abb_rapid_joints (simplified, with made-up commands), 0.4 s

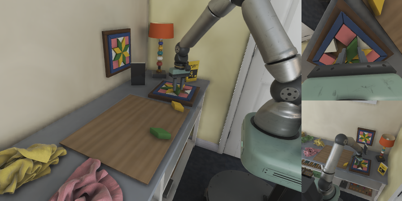R joints 12 31 -12 108 10 42 13, 499 -177 58, 0 1 -100, 67 74 1, 35. Torso joints 323. Base. Camera 246 719 446, 38 -80 -46, -90 -44 3
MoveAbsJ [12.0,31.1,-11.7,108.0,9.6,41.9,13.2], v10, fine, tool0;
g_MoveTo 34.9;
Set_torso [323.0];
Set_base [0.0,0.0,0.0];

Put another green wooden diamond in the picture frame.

MoveAbsJ [12.0,31.9,-11.4,108.7,9.8,40.4,13.1], v30, fine, tool0;
g_MoveTo 29.0;
Set_base [-0.2,0.0,0.0];
